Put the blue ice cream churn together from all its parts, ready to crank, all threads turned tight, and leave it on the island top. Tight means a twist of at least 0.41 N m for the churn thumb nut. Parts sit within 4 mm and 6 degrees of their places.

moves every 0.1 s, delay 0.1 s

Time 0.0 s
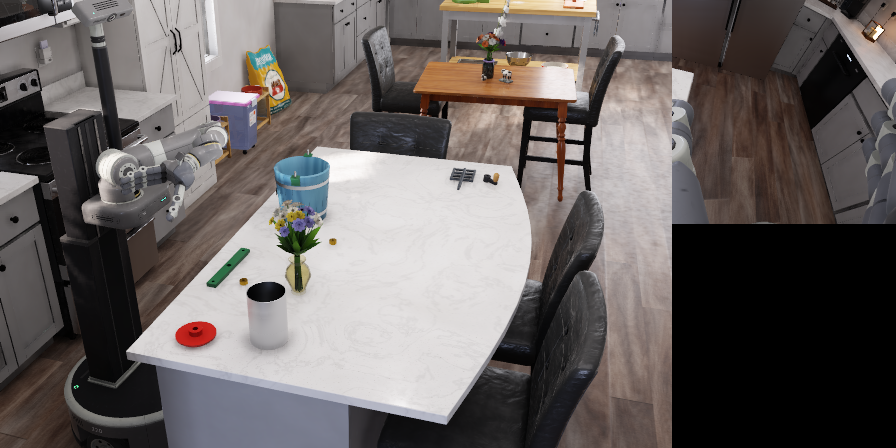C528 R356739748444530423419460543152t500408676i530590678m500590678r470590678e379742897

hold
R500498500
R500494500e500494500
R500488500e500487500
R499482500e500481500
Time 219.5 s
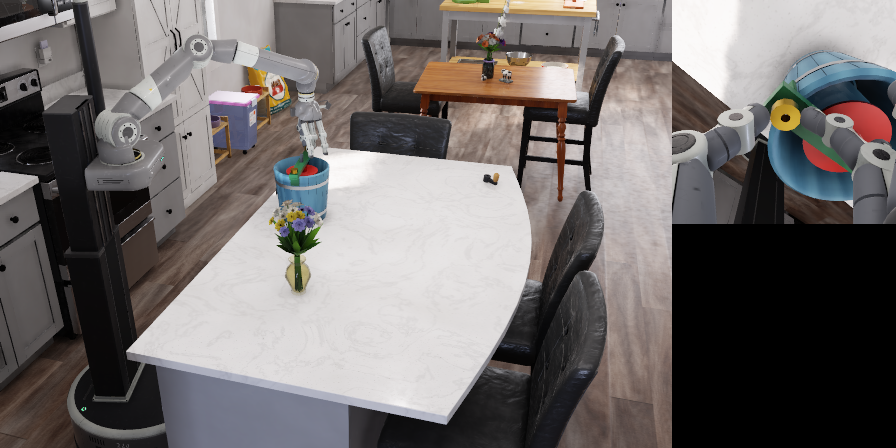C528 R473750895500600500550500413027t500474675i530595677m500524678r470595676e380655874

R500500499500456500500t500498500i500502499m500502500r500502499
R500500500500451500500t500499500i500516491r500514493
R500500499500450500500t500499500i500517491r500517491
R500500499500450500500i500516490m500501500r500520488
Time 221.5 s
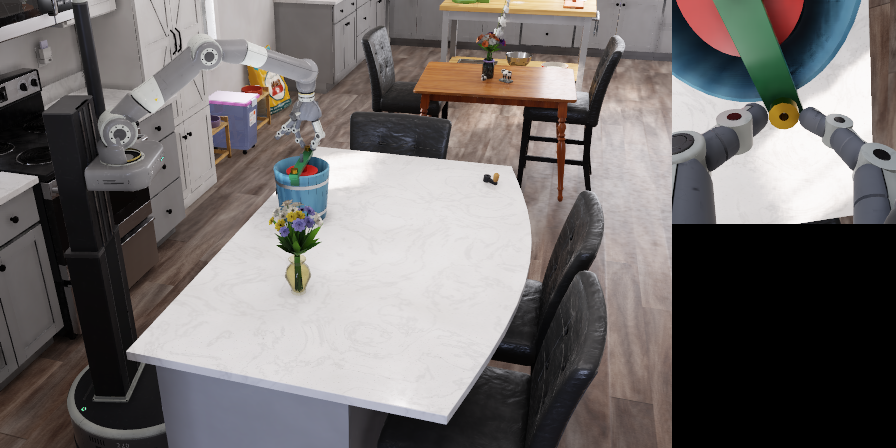C528 R473750894499600500409499542025t500474676i530625657m500523678r470624657e391650848

R500501499500476500500t500501500m500497499
R500500499500488500500t500503499i500497503m500492497r500497503e499500501
R500500499500499500500t500507497i500493506m500487495r500493506
R500500500500520500500t500508497i500493506m500486495r500493506
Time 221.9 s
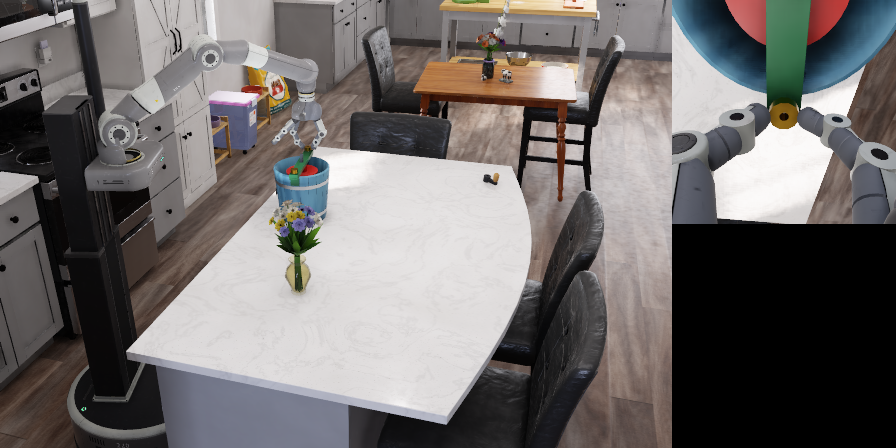C528 R473750894500600500402500521022t500476675i530622660m500521678r470622660e391650848

R500500500500541500500t500508497i500492506m500486495r500492506
R500500500500550500500i500492506r500492506
R500500500500552500500t500508498i500492506r500492506
R500500500500551500500i500492505r500492505
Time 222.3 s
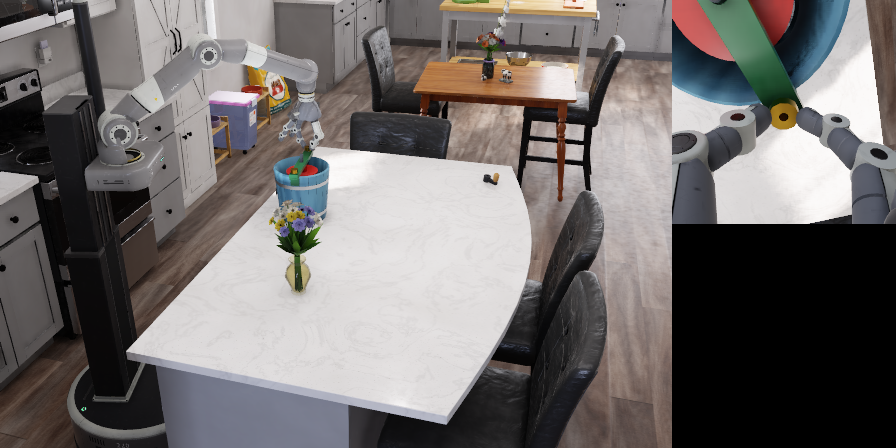C528 R473750894500600500439500579021t500477675i530612667m500521678r470612667e390650851

R500500499500551500500i500492505r500492505
R500500499500552500500i500493504r500492505
R500500500500553500500i500493504r500492505
R500500500500554500500
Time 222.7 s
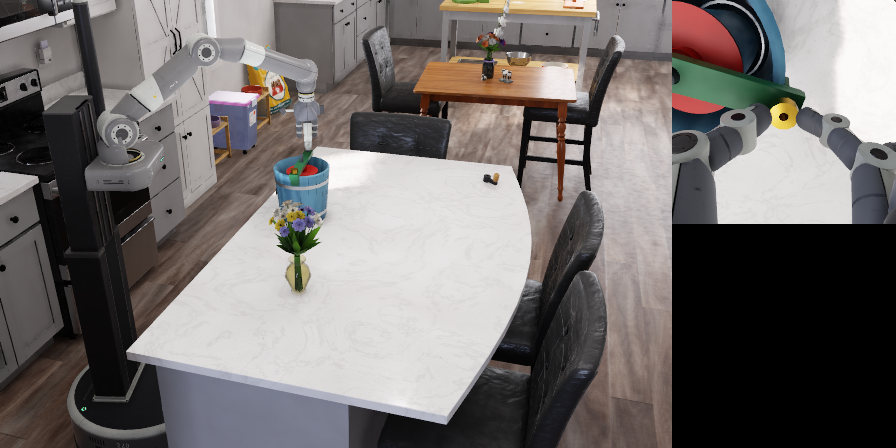C528 R473750894500600500514500599020t500477675i530603673m500521678r470602673e387650856

R500500500500554500500i500495502e493502515
R500500500500554500500
R500500500500554500500i500496502
R500500500500553500500i500496502
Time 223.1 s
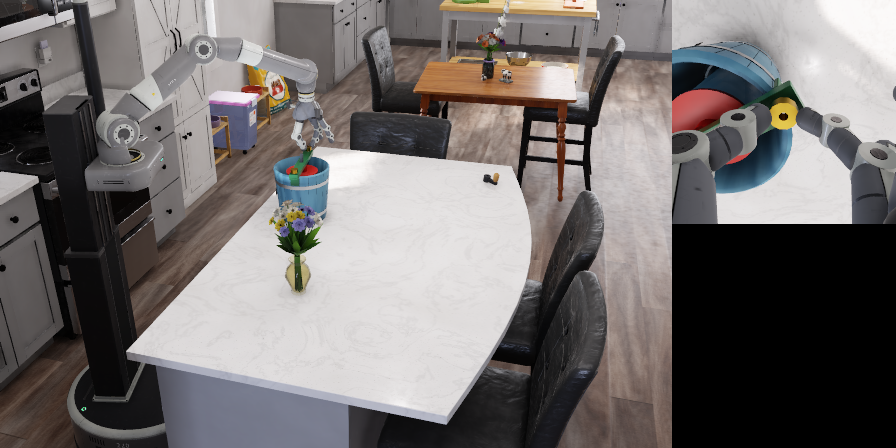C528 R473750894500600500582500557020t500477675i530598675m500521678r470599675e384651862

R500500500500553500500
R500500500500554500500
R500500500500554500500
R500500500500553500500e493506517
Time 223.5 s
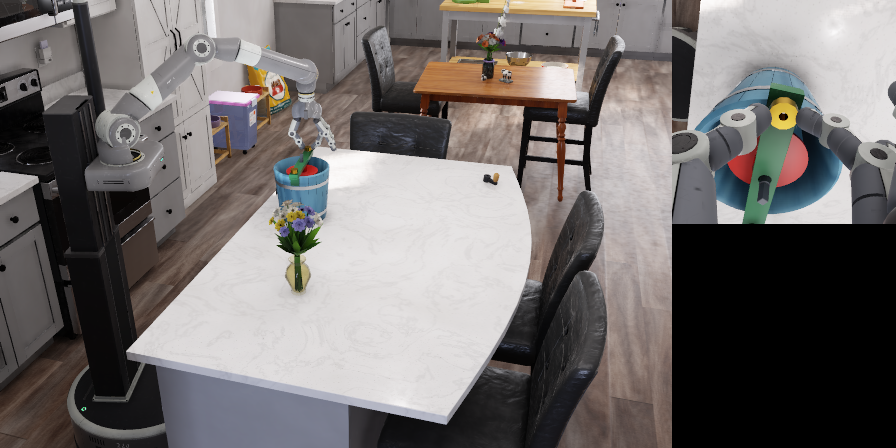C528 R473750894500600500598500478020t500477675i530595676m500521678r470599675e382653867

R500500500500553500500t500507497m500488496
R500500500500554500500t500503499m500495499
R500500500500553499500t500499500m500501500
R500500500499537500500t500498500m500502500
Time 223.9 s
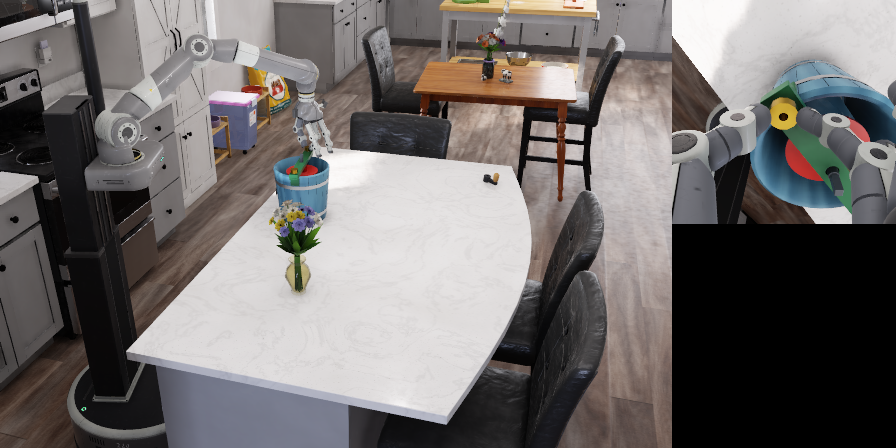C528 R473750894500600500551500414022t500476675i530595676m500522678r470599675e379655874

R500500500499515500500t500497500m500503500
R501500500500503500500t500496500m500503499
Rt500497500
Ri500509496m500502500r500507496
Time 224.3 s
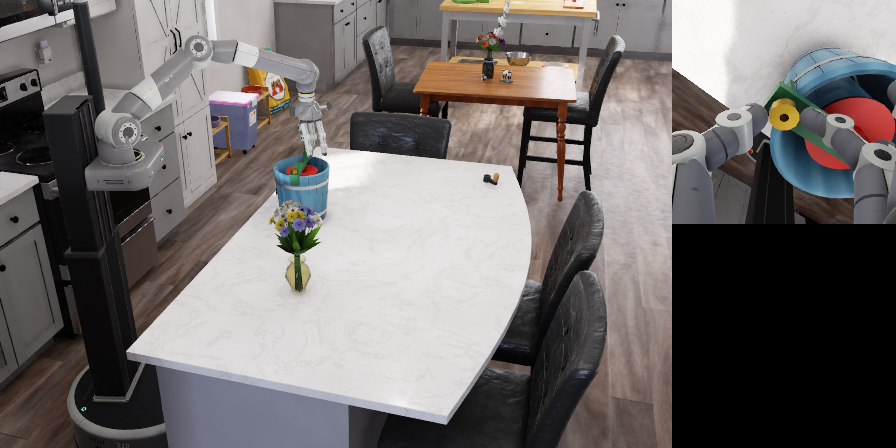C528 R473750894500600500538500408029t500472675i530595676m500525677r470599675e379656875

R500501500500494500500i500517491r500514491
R500501500500486500500t500499500i500521487r500515491
R500500499500473500500i500518487m500501500r500515490
R500500499500459500500i500512491r500512490
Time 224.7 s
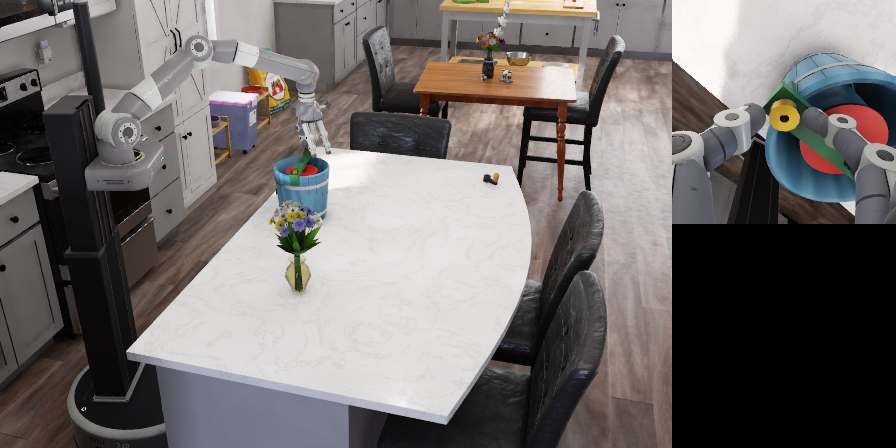C528 R473751894500600500558500419031t500471675i530616664m500526678r470616665e380655873

R500500500500452500500i500508493
R500500500500451500500r500505496
R500499500500451500500i500502498r500503497
R500499500500451500500i500503497r500503497e504496489
